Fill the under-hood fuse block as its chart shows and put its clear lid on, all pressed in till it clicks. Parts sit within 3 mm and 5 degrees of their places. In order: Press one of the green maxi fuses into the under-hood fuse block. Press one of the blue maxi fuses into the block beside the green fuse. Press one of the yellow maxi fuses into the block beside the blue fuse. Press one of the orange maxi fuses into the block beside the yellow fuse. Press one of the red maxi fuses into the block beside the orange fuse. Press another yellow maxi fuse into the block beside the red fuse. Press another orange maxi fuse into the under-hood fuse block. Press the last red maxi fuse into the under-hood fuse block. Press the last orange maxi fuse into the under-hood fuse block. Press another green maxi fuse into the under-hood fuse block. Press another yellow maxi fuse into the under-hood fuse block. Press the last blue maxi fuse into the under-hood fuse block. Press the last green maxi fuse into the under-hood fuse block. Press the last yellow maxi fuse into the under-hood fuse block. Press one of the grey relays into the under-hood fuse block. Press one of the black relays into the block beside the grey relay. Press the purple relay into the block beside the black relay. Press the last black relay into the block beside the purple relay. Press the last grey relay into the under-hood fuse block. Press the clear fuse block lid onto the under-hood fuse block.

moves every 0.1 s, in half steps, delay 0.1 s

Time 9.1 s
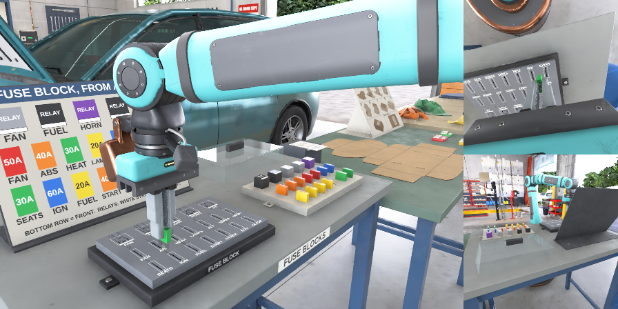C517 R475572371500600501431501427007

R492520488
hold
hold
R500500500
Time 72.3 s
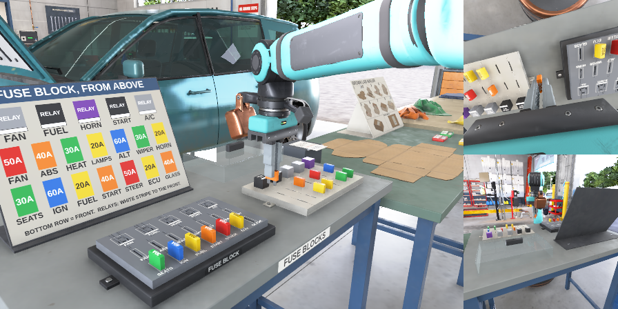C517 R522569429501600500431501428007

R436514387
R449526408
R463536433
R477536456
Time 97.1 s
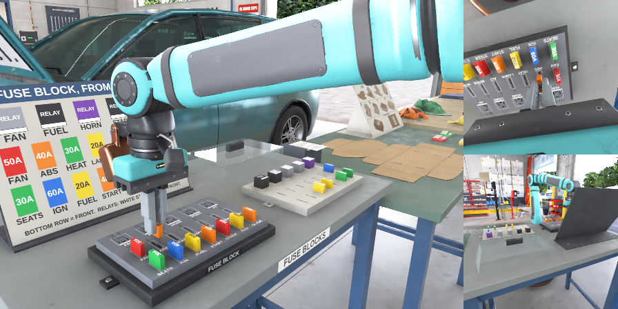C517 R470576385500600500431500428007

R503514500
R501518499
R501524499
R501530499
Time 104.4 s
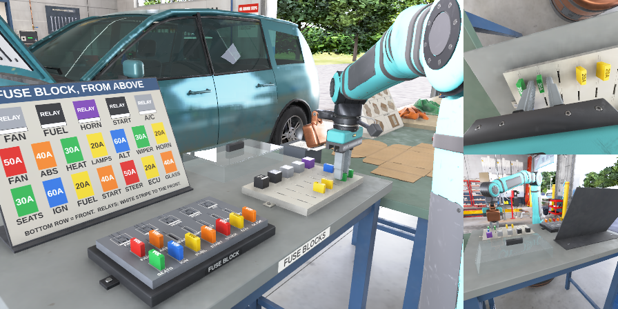C517 R576585475500600500431500428023

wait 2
R501496499
hold
R501486499
R500470497
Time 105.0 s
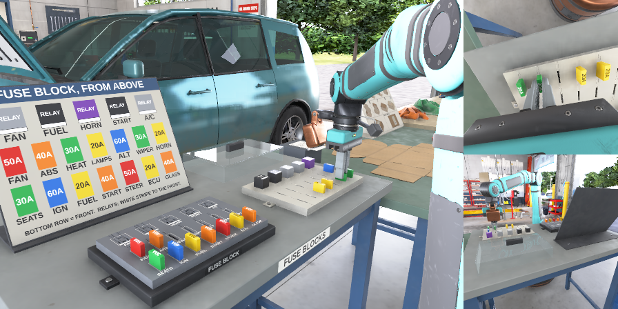C517 R576585475500600500431500428007

R496446493
R488424487
R468416470
R440422446
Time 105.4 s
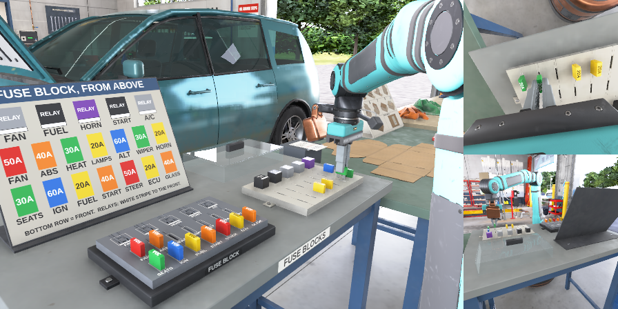C517 R575579475500600500431500428007

R416440423
R396464408
R388482403
R385494400
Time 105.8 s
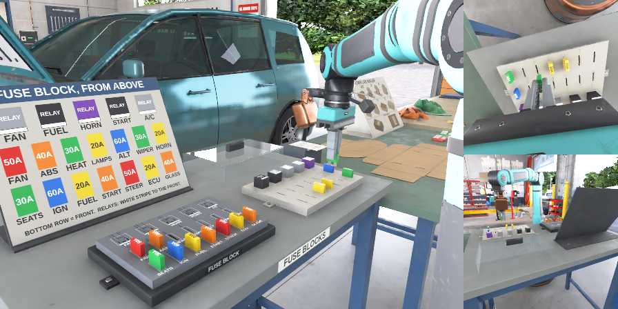C517 R564569466501600500431501428007

R384496398
R384496398
R384498398
R384498398
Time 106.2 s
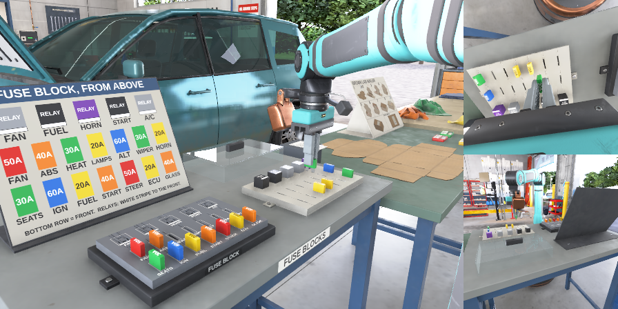C517 R547569451501600500431501428007

R382498397
R382498397
R382498397
R381500398
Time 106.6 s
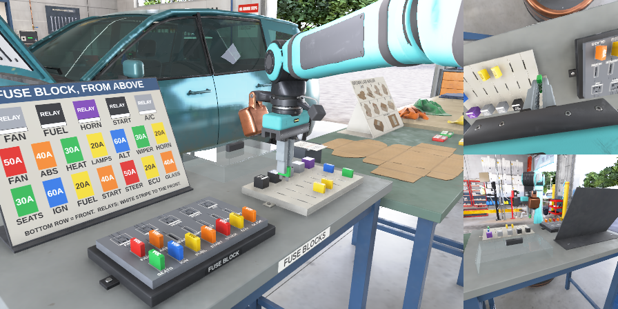C517 R529569436501600500431501428007

R381498398
R381498398
R384498398
R384498398
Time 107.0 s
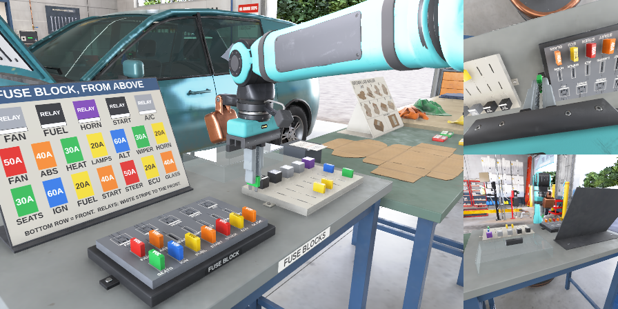C517 R511569421501600501431501428007

R384500398
R381500398
R388506402
R396514411
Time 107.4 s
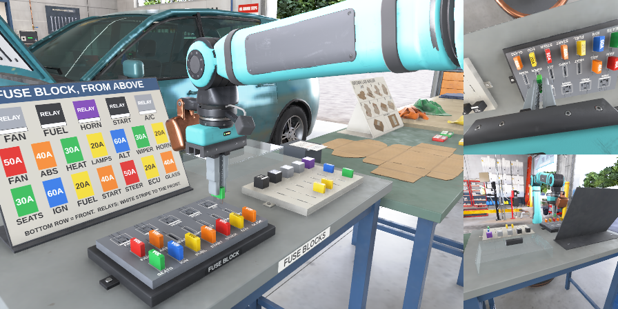C517 R493569405501600501431501428007

R417524427
R439534448
R461536465
R479530481
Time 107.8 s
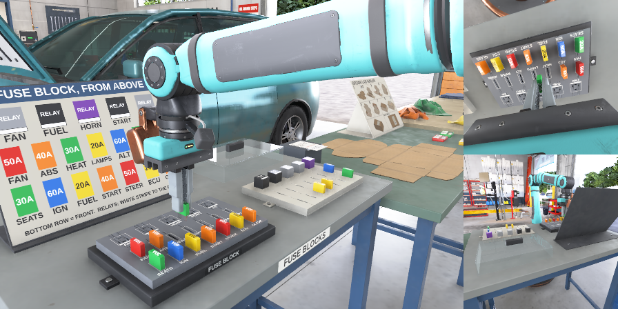C517 R479572393501600500431501428007

R490520490
hold
hold
hold
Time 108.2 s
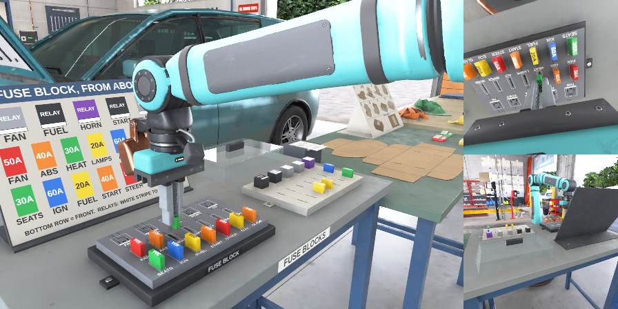C517 R476576391500600500431500428007

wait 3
R501500501
hold
hold
R503504500
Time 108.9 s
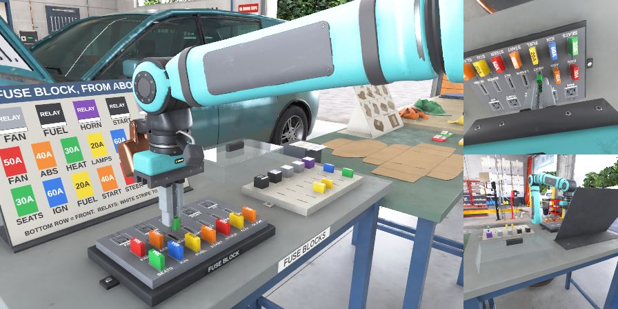C517 R476576391500600500431500428007

R503508500
R503514500
R503518500
R501524499
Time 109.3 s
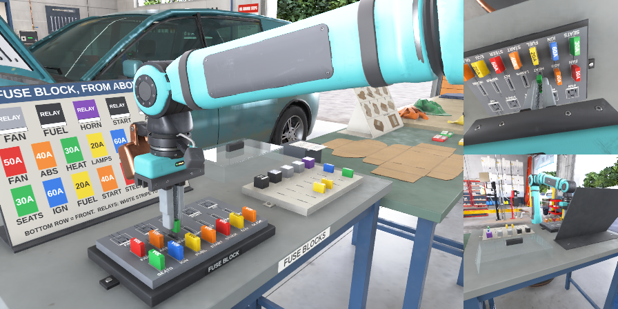C517 R476578392500600500431500428007

R501530499
R501534499
R503534500
R503534500
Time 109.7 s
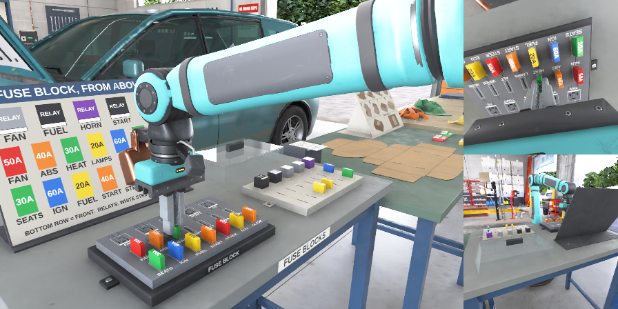C517 R476581391500600500431500428007

R503524500
R503510500
R501496499
R501494499
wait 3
R503494500500500500516
hold
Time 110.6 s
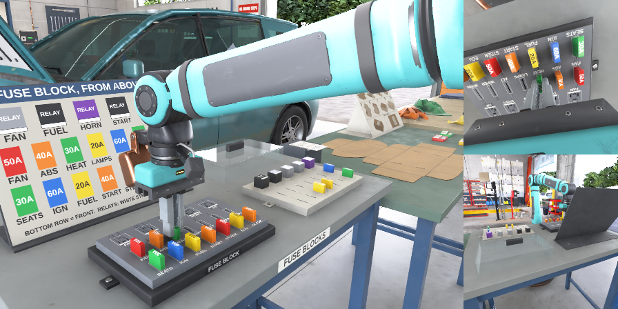C517 R476581391500600500431500428007

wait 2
R501498499
R501496499
R501492499
R503478500
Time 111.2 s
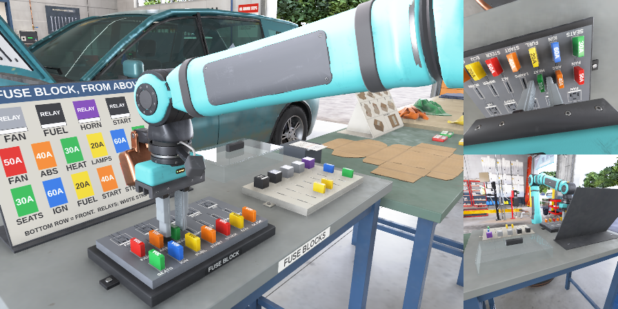C517 R476581392500600500431500428023

R507464504
R526454519
R553452538
R579462560
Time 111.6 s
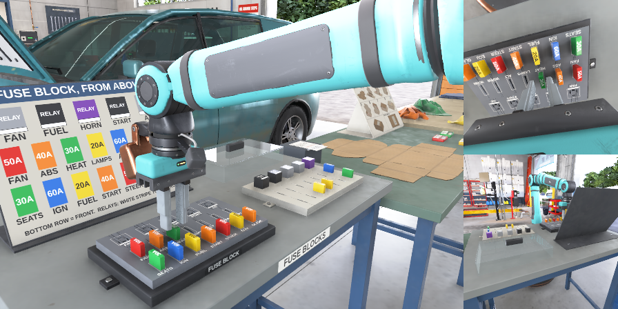C517 R477577392500600500431500428023

R601476577
R613488586
R620494591
R621496592
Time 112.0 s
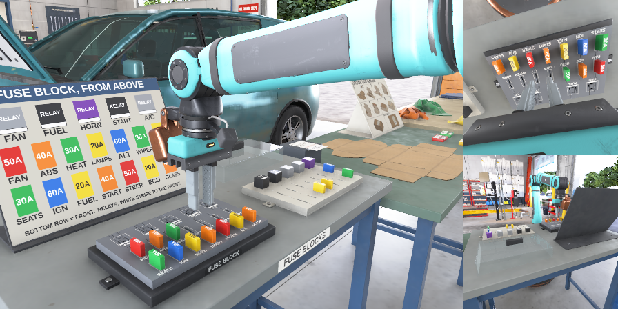C517 R490572403500600500431499428023

R622498593
R622498593
R622498593
R622498593
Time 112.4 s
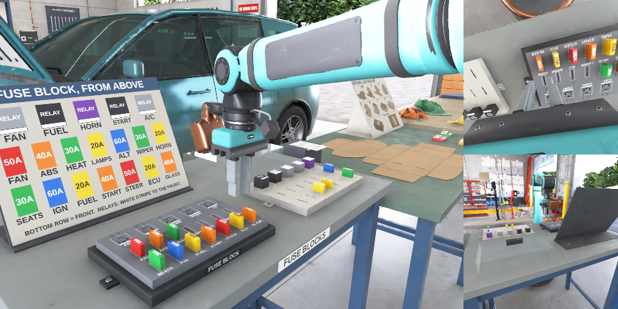C517 R508572417499600499431499428023

R622498593
R622498593
R622500593
R622498593
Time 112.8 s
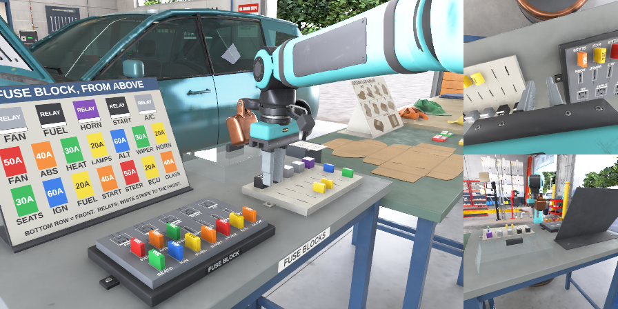C517 R526572431499600499431499428023

R619500593
R614506587
R603512579
R583520561
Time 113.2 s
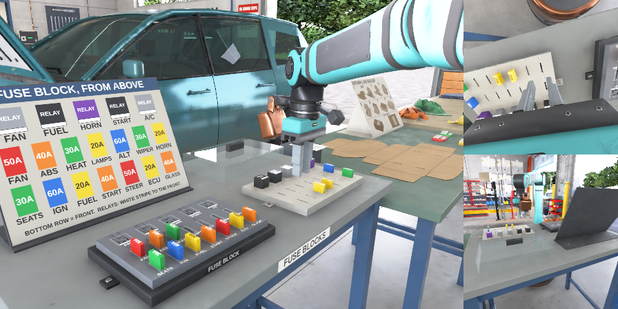C517 R544572445499600500431499428023

R563524545
R540524528
R522522515
hold
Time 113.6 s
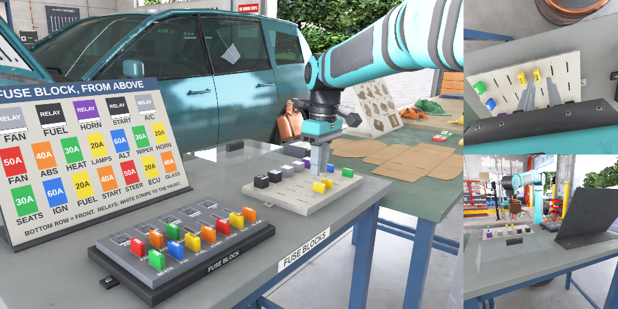C517 R555575454500600500431499428023

R503508500
R501502499
hold
hold
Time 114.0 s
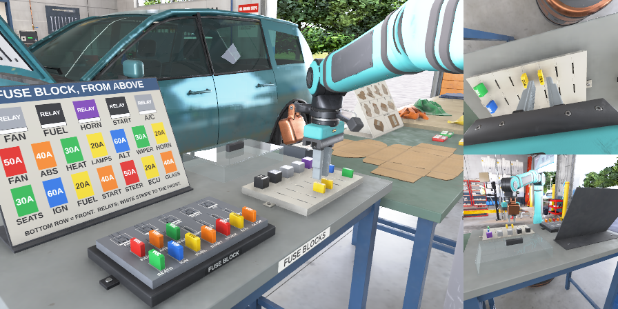C517 R556578455500600500431500428023

hold
hold
R500496497
hold
R499496496
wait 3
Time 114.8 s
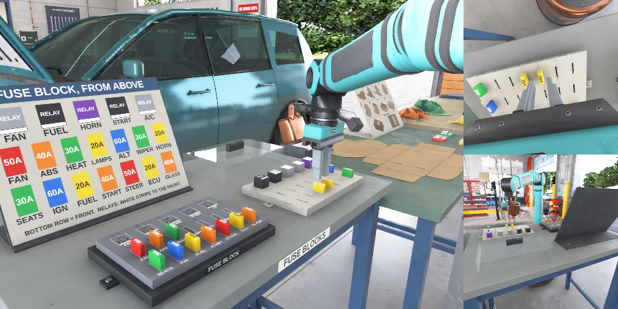C517 R556578455500600500431500428023

hold
R500514497
R500530497
R500540497
R500538497
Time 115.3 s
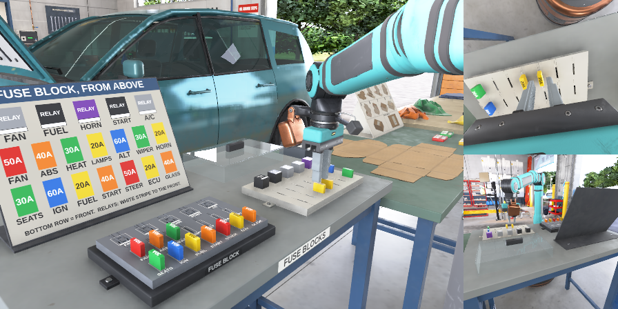C517 R556580455500600500431500428023

R502528496
hold
R501506499
hold
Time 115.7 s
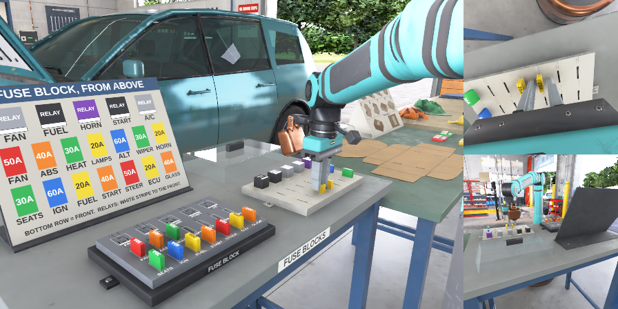C517 R556585454500600500431500428023

hold
R500498497500500500476
hold
hold
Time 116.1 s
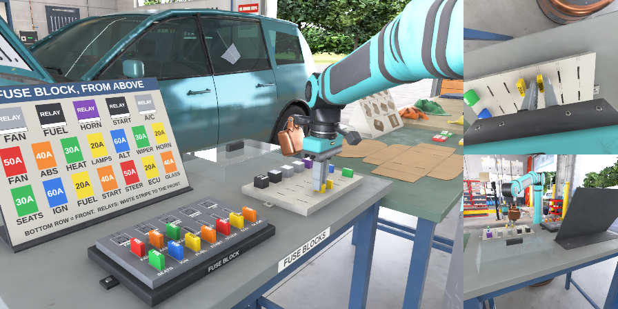C517 R556585455500600500431500428008

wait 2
R500496497
R500486497
R500470497
R497448494
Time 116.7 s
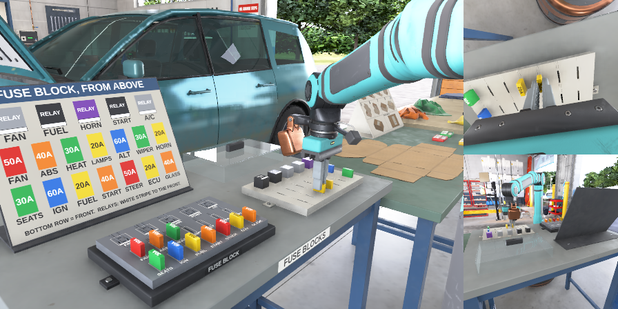C517 R556584455500600500431500428007

R490426490
R470416474
R442422450
R414440430
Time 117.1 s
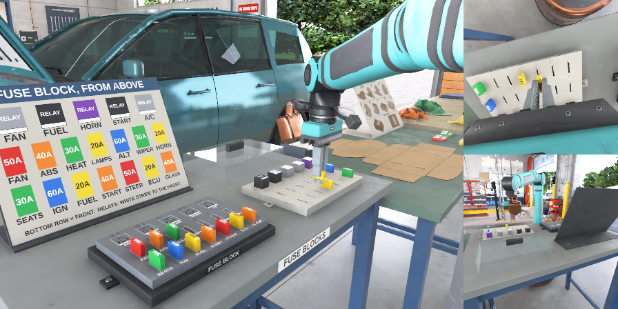C517 R554574453500600500431500428007

R394464416
R385482408
R381494407
R382498405
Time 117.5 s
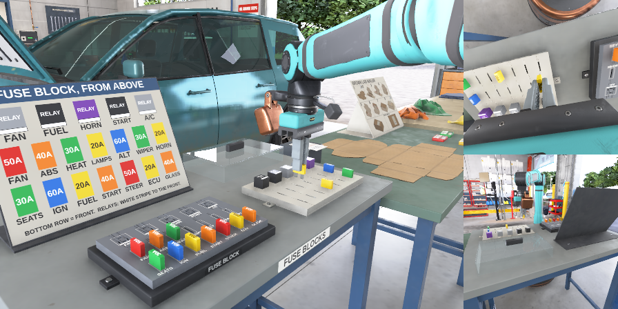C517 R538569441501600500431501428007

R381498404
R381498404
R379498405
R379500405
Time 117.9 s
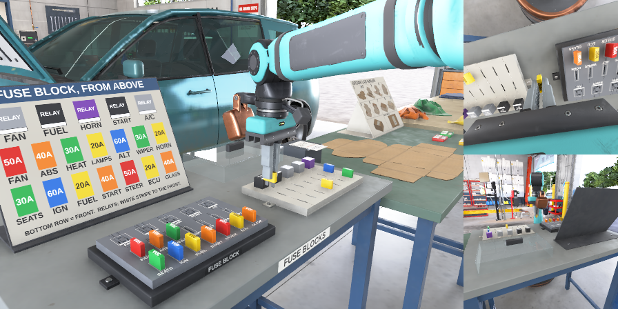C517 R520568427501600500431501428007

R379500405
R379500405
R381500404
R386504410
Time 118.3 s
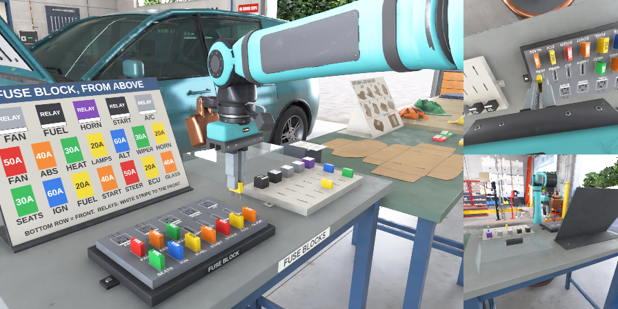C517 R502569413501600500431501428007

R396514417
R415524431
R439536450
R461536468
